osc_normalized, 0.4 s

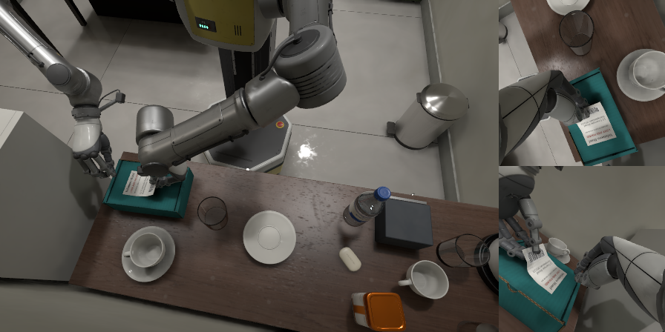R 637 -158 126, 35 22 -91, 86 30 41, 0, tips 18 46 134, 25 57 135, 6 54 135, -11 55 131. L 622 -30 102, 29 -65 -71, 19 -68 70, 0, tips 17 -42 134, 25 -53 135, 7 -56 135, -12 -52 132. Base. Camera 808 317 801, -39 -15 -91, -29 96 -3

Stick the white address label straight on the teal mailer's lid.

[0.016, 0.185, -0.086, 0.000, 0.000, 0.000, 1.00, 0.000, 0.000, 0.000, 0.000, 0.000, 0.000, 0.000, 0.000, 0.000, 0.000, 0.000, 0.000, 0.000, 0.000, 0.000, 0.000, 0.000, 0.000, 1.00, 0.000, 0.000, 0.000, 0.000, 0.000, 0.000, 0.000, 0.000, 0.000, 0.000, 0.000, 0.000, 0.000, 0.000, 0.000]
